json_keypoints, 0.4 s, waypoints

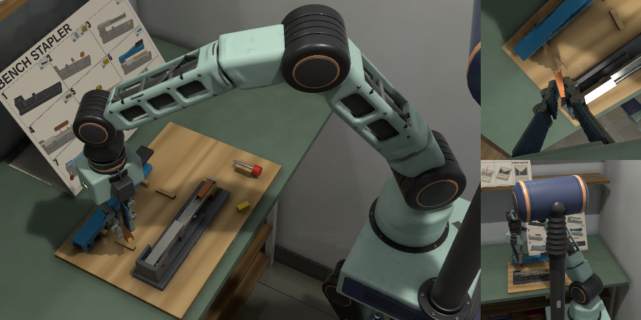R 495 278 961, 1 0 -100, -37 -93 0, 12. Camera -35 766 1909, 33 -58 -74, -87 -49 0
{"arm": {"points": [494.7, 277.5, 1081.3, 501.4, 292.6, 961.4, 489.5, 263.0, 961.2]}}

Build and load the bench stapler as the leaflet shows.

{"arm": {"points": [469.9, 226.9, 1083.0, 477.0, 233.6, 963.0, 462.3, 220.0, 963.0]}}
